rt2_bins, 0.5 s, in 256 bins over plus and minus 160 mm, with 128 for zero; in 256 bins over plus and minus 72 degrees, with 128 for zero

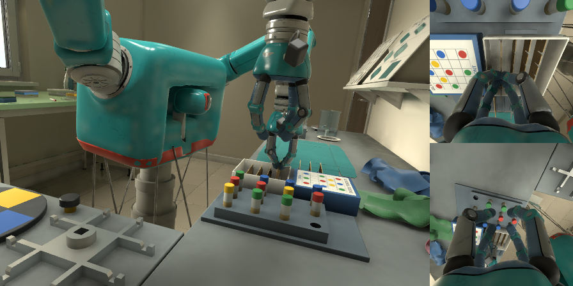R 415 -248 186, 0 0 -100, -92 39 0, 31, tips 0 -22 123, 22 0 123, 0 22 123, -22 0 123. L 390 -33 75, 0 0 -100, -61 -79 0, 1, tips 0 7 122, 7 0 122, 0 -7 122, -7 0 123. Base. Camera 508 -655 250, -42 88 -22, 89 44 8

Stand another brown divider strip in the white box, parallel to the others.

0 128 128 128 128 128 128 192 128 128 128 128 128 128 128 128 128 128 128 128 128 128 114 128 128 128 255 128 128 128 128 129 128 128 128 128 128 129 128 128 128 128
